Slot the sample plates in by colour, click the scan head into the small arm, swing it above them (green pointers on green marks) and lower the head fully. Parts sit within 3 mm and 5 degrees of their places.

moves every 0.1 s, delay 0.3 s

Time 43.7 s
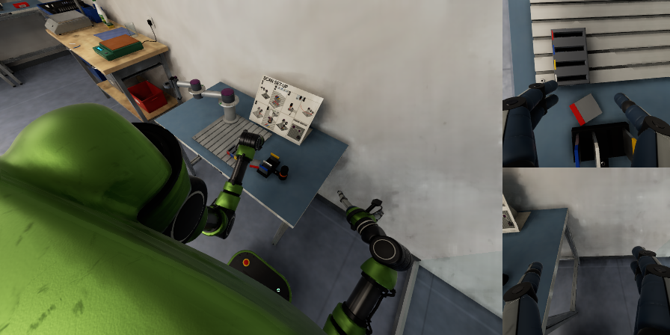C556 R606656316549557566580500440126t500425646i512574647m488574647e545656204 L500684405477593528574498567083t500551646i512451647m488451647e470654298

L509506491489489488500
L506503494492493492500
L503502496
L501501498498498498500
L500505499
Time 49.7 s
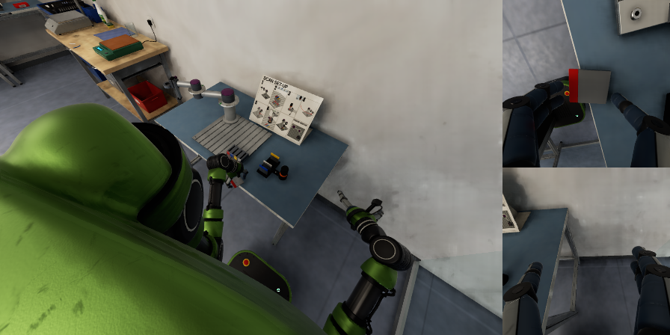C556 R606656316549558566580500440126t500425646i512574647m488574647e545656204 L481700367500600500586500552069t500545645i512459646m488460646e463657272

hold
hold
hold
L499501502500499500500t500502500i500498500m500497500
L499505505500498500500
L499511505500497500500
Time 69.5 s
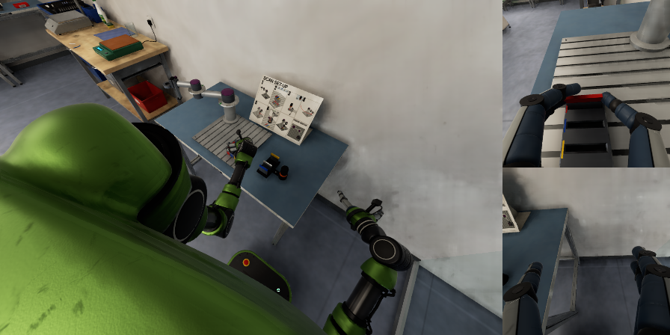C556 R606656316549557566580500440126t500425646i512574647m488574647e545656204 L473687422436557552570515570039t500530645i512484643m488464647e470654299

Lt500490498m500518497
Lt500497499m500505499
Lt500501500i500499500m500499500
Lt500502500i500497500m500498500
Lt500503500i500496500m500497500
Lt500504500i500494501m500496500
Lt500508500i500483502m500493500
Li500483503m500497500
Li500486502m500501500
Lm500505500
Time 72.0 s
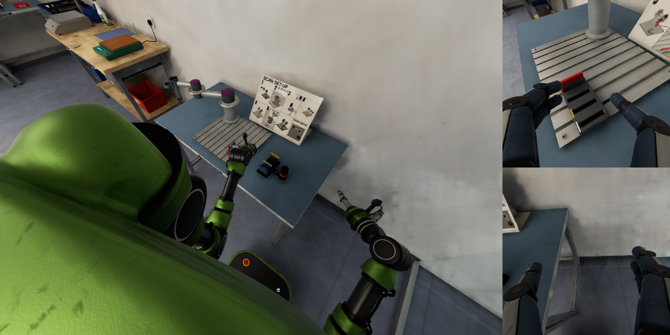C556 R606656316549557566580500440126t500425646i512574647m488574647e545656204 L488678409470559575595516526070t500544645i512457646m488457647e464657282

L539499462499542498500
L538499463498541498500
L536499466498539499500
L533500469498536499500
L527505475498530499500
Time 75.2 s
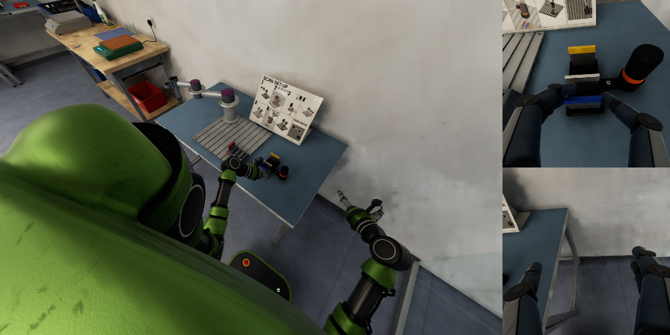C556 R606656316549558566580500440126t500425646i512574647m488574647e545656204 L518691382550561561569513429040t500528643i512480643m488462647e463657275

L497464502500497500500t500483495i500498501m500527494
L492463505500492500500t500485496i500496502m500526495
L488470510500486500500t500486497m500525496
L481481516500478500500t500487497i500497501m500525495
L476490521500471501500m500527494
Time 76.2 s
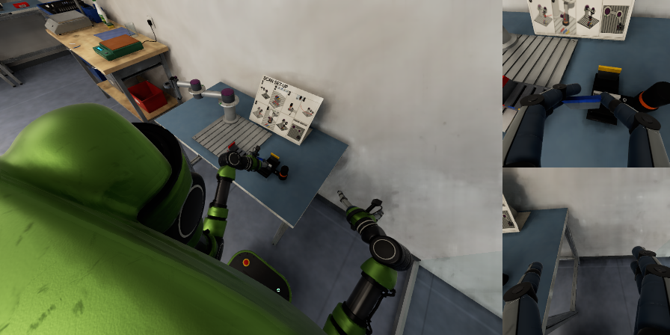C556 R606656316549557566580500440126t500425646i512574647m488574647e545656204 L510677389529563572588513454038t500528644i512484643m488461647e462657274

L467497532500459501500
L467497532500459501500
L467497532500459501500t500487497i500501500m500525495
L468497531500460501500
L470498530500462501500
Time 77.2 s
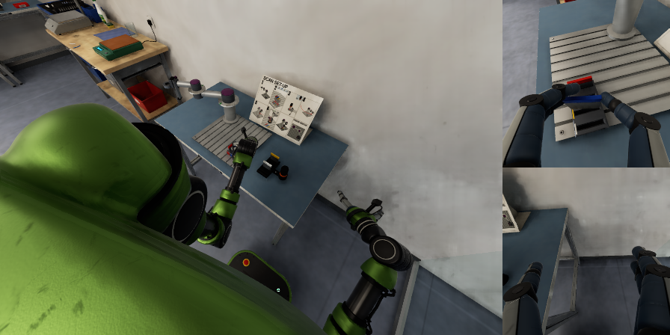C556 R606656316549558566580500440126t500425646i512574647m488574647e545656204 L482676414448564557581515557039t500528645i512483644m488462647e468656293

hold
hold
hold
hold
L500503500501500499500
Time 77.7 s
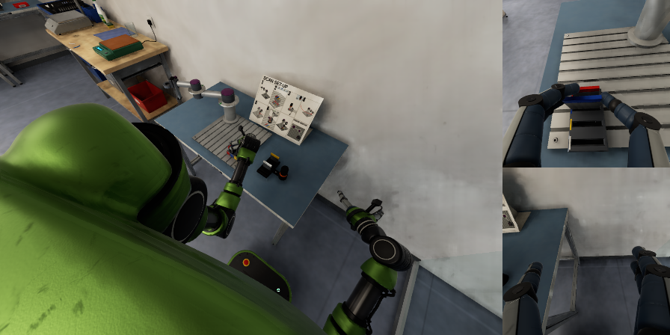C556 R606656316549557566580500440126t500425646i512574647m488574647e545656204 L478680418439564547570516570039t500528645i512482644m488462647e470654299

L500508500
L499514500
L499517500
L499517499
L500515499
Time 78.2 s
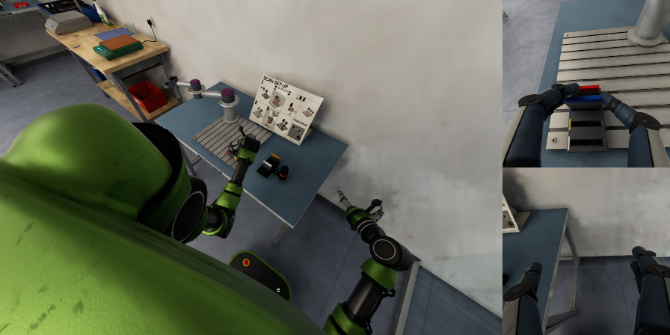C556 R606656316549558566580500440126t500425646i512574647m488574647e545656204 L478681418439564547570515570039t500528645i512482644m488462647e470654299

L500510498
hold
hold
L500500499
hold
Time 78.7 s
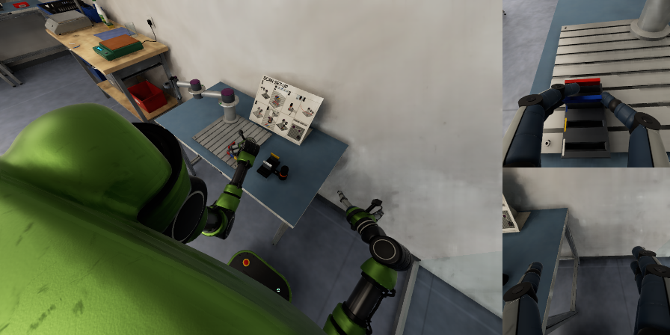C556 R606656316549558566580500440126t500425646i512574647m488574647e545656204 L478688418439564547570515570039t500528645i512482644m488462647e470655298

hold
Lt500494499m500512498
Lt500501500m500501500
Lt500502500i500498500m500499500
Lt500503500i500497500m500498500
Lt500503500i500495500m500497500
Lt500508500i500487501m500493500
Lt500508500i500484502
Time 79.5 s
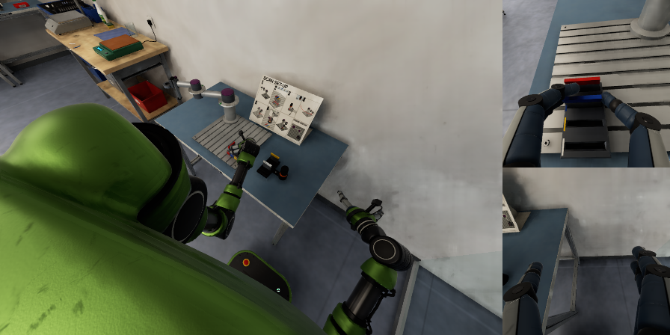C556 R606656316549557566580500440126t500425646i512574647m488574647e545656204 L478688418439564547570515570042t500530645i512482644m488460647e470655298

Li500486502m500498499
Lm500503499
Li500496501m500506500
L500496499t500505500i500494500m500501500
L500491499i500495500
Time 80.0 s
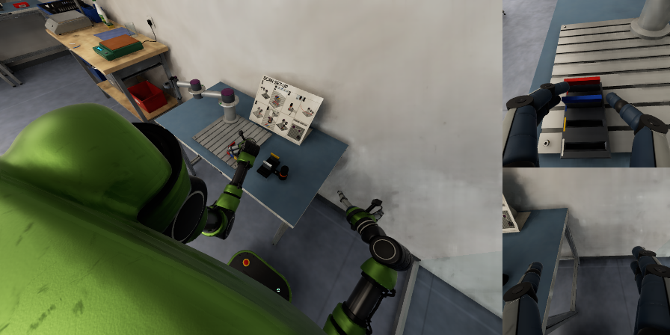C556 R606656316549557566580500440126t500425646i512574647m488574647e545656204 L478688418439564547570515570062t500539645i512466646m488454647e470655298

L501482499500501499500i500496500m500499500
L503473498500503499500
L509471496501507500500
L516478493502513500500
L525487490502521500500
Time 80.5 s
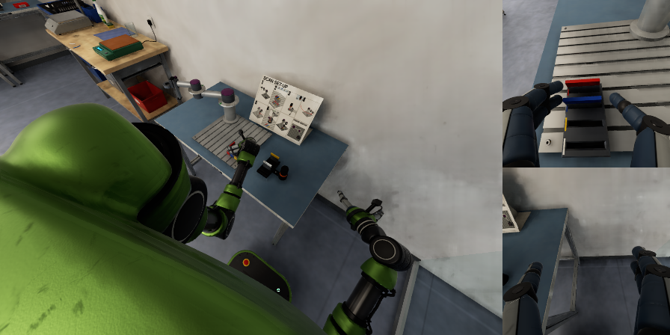C556 R606656316549557566580500440126t500425646i512574647m488574647e545656204 L478686418440564547570515570069t500544645i512458646m488457647e470655298

L533494488503528500500
L540498486503534500500
L545499485504538500500
L547499484504540500500
L548499484505541499500
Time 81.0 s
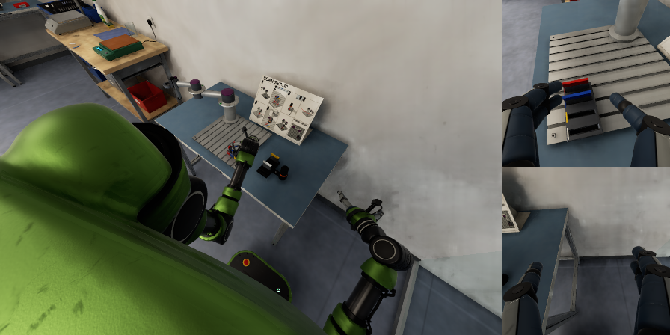C556 R606656316549557566580500440126t500425646i512574647m488574647e545656204 L485678416451563560583513554070t500544645i512458646m488457647e469656293

L548499484504541499500
L548499485504541499500
L548500485504541499500
L548500486504542499500
L547500486504541499500
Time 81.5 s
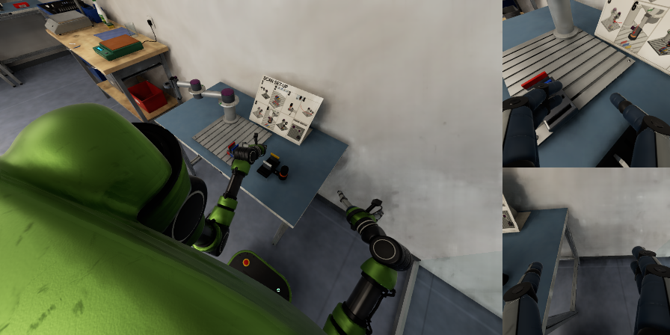C556 R606656316549557566580500440126t500425646i512574647m488574647e545656204 L505678410489560580599512505070t500544645i512458646m488457647e465657285

L545499487504539499500
L539501489503534499500
L532506491502528499500
L523511493502520500500
L514515495501512500500
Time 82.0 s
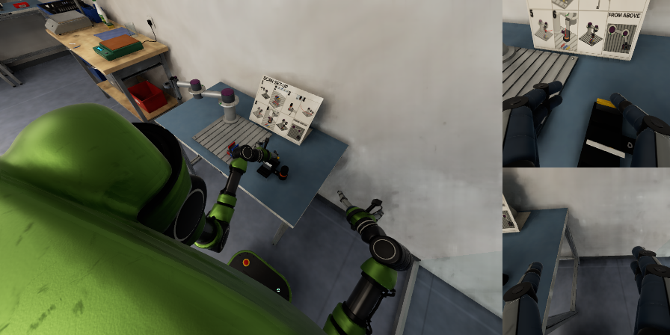C556 R606656316549557566580500440126t500425646i512574647m488574647e545656204 L527678404538555575584513448070t500544645i512458646m488457647e467656291

L507514497
L502508498500503500500
hold
hold
hold
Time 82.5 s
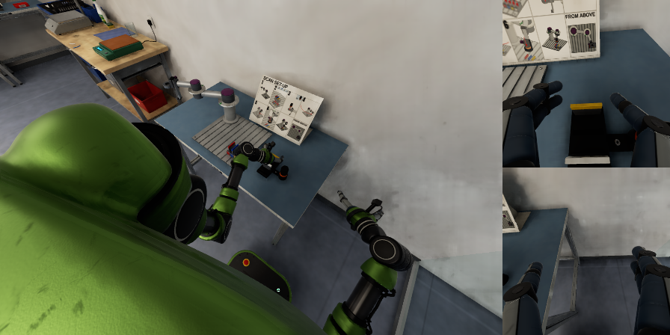C556 R606656316549558566580500440126t500425646i512574647m488574647e545656204 L535683402553553566571514431070t500544645i512458646m488457647e468655295

L500503500
L500506500500500499500
L500513500
L500517499
L500518499
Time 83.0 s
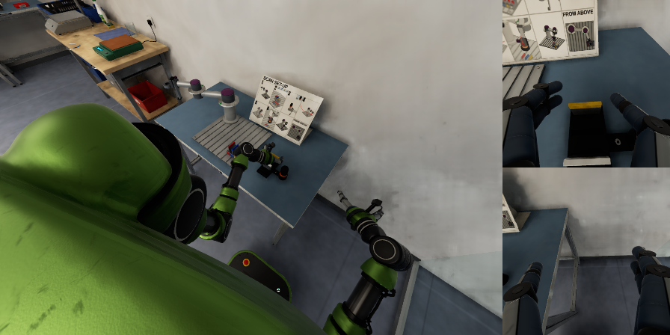C556 R606656316549557566580500440126t500425646i512574647m488574647e545656204 L535684402554553565570514430070t500544645i512458646m488457647e468655295

L500514499t500495500i500504500m500504500
L500508499t500487500i500512500m500512500
Li500512500m500512500
Lt500489500i500511500m500512500
Lt500498500i500501500m500503500
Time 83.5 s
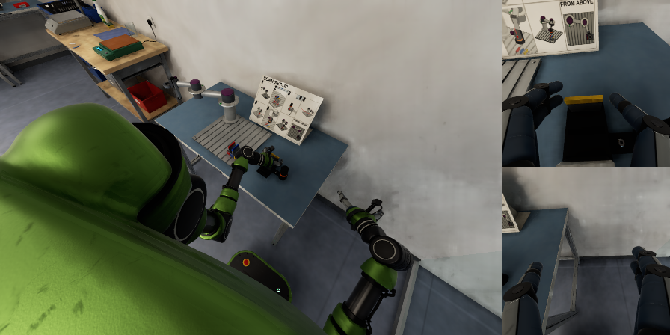C556 R606656316549558566580500440126t500425646i512574647m488574647e545656204 L535690402555553565570514430065t500541645i512459646m488459647e468655295

Lt500489497i500506498m500511497
Lt500479493i500513496m500519495
Lt500478493i500514496m500521495
Lt500476492i500514496m500528493
L499494499i500509498m500531493
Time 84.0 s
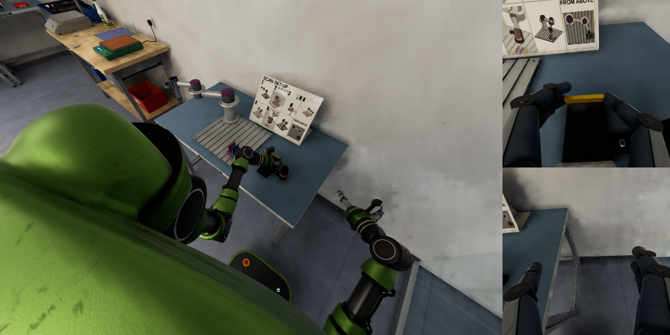C556 R606656316549557566580500440126t500425646i512574647m488574647e545656204 L535691402555553565570514430044t500530644i512475645m488463647e468655295

L499487499t500479494
L498473500500499500500t500480494i500501500m500530493
L496463500500497500500t500482495i500498501m500527494
L490462501500492500500t500484496i500497502m500526495
L484470501500486500500t500485496m500525495
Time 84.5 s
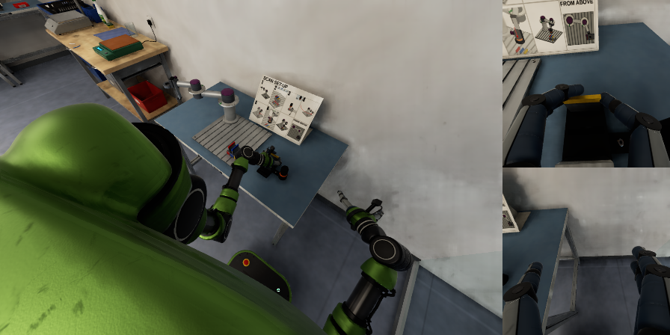C556 R606656316549558566580500440126t500425646i512574647m488574647e545656204 L535689402555553565570514430035t500527644i512489641m488461647e468655295

L476481503500477501500t500486497i500497501m500526495
L469490504499470501500t500487497m500525496
L463495506499465501500t500488497i500498501m500525495
L459497507500462500500i500498501
L457497507500460500500t500488497
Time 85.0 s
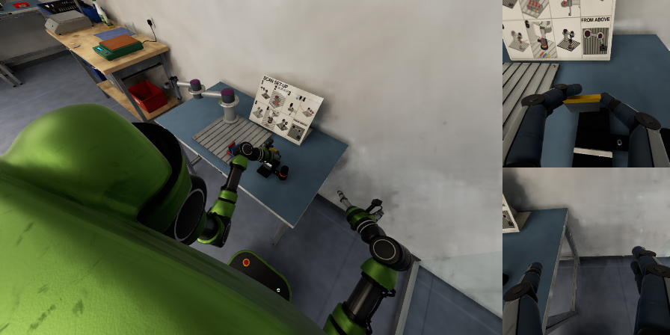C556 R606656316549557566580500440126t500425646i512574647m488574647e545656204 L530677403542554573581514443037t500527644i512485643m488461647e467656291

L457497508500459500500
L457497508500459501500i500499500
L457497509500459501500t500489497
L457497509500459501500i500499500m500524495
L457497510500459501500
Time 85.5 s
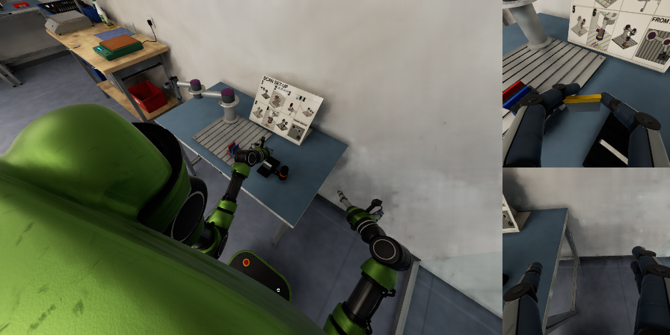C556 R606656316549557566580500440126t500425646i512574647m488574647e545656204 L512677407499555583599514492039t500528644i512483644m488462647e465657283

L458497510500460501500
L460497510500462501500t500486497i500501500m500524495
L465500508500466501500
L472503506500472501500
L480508504500481501500
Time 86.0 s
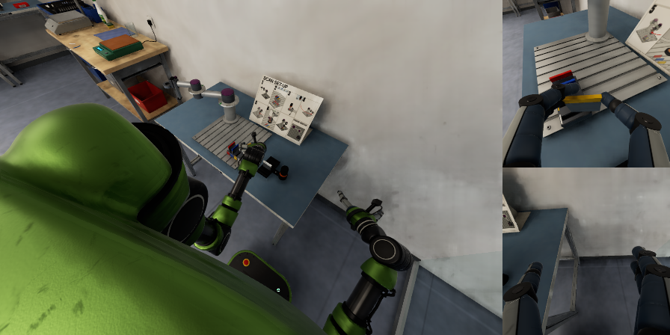C556 R606656316549557566580500440126t500425646i512574647m488574647e545656204 L494676411455556569588515545039t500529645i512482644m488462647e467656286

L488510502500489501500t500487497m500523496
L494509500t500488497i500499500m500522496
L498505499500498500500
L499501499
hold
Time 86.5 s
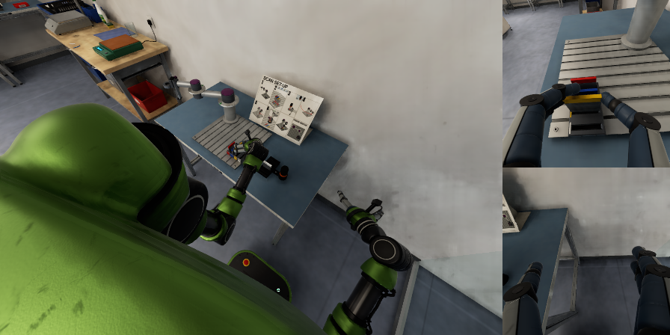C556 R606656316549558566580500440126t500425646i512574647m488574647e545656204 L484679413435556552570516570039t500529645i512483644m488462647e471655294

hold
L500504499
L501509499
L501514499
L500517499
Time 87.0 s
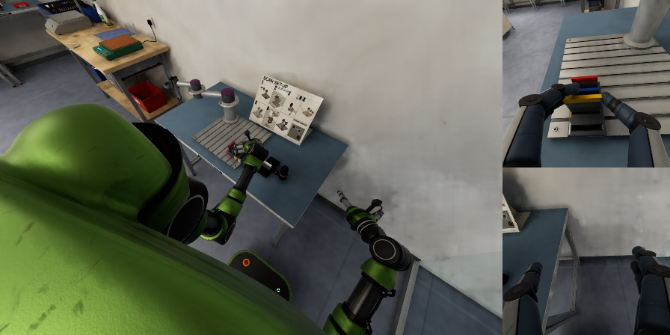C556 R606656316549558566580500440126t500425646i512574647m488574647e545656204 L484680413435556551569516571039t500529645i512482644m488462647e471655294

L500517499
L499516499m500523495
hold
L500505499
L500501499
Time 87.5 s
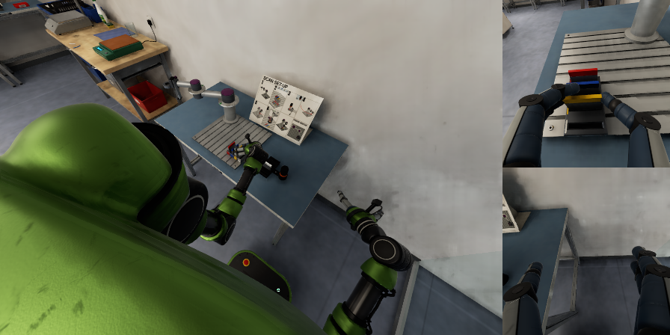C556 R606656316549558566580500440126t500425646i512574647m488574647e545656204 L484686413435556551569516571040t500529645i512482644m488462647e471655294

hold
hold
Lt500491498m500517497
Lt500497499m500506499
Lt500501500i500499500m500499500
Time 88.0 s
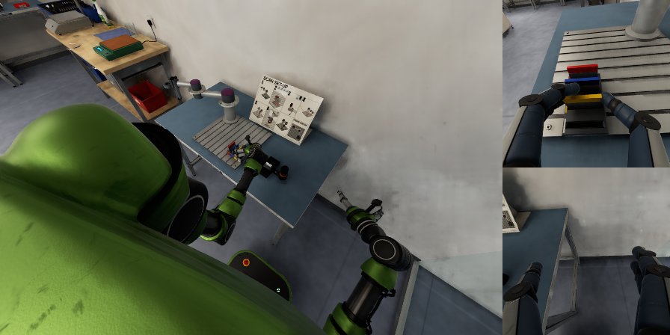C556 R606656316549557566580500440126t500425646i512574647m488574647e545656204 L484688413435556551569516570040t500529645i512482644m488462647e471655294

Lt500502500i500498500m500498500
Lt500503500i500496500m500497500
Lt500504500i500495500m500497500
Lt500509501i500484502m500493500
Li500484502m500497500
Li500487501m500501499
Lt500502500i500493501m500505500
L500498499t500505500i500493501m500501500
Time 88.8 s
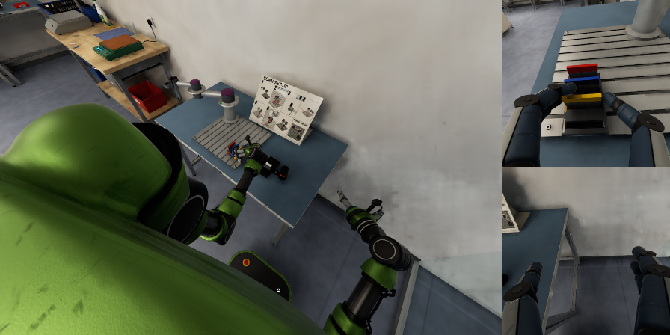C556 R606656316549557566580500440126t500425646i512574647m488574647e545656204 L484688413435556551569516570052t500535645i512475645m488457647e471655294

L500493499
L500485499i500496500m500499500
L502476497500503500500
L505470495500507500500
L511475490500514500500
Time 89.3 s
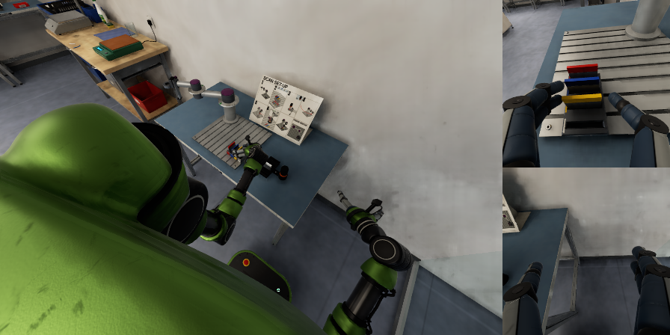C556 R606656316549557566580500440126t500425646i512574647m488574647e545656204 L484688413435556551569516570068t500543646i512459647m488457647e471655294

L518484486500522500500
L524493480499531500500
L530497477499538499500
L533498475499542499500
L535498474499544499500
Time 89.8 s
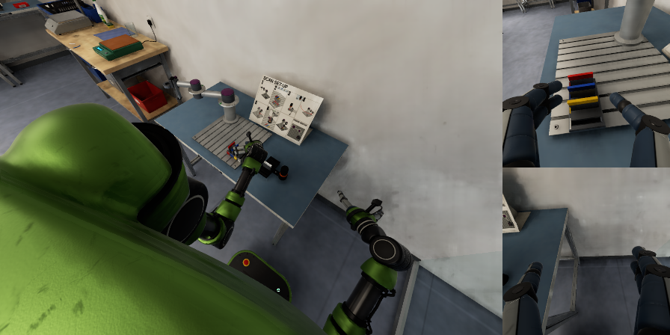C556 R606656316549557566580500440126t500425646i512574647m488574647e545656204 L487679411442556559577516561070t500544646i512457647m488457647e469656290

L535498475499544499500
L536499475499545498500
L536499476499545498500
L536498476499545498500
L535498477499545498500
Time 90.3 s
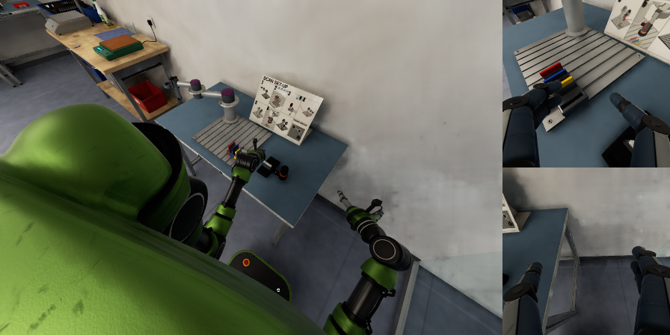C556 R606656316549557566580500440126t500425646i512574647m488574647e545656204 L501678402481558579598517511070t500544646i512457647m488457647e462657277

L534499478499543498500
L529502481499538498500
L523507484499531498500
L515512490499520499500
L509516494499512500500
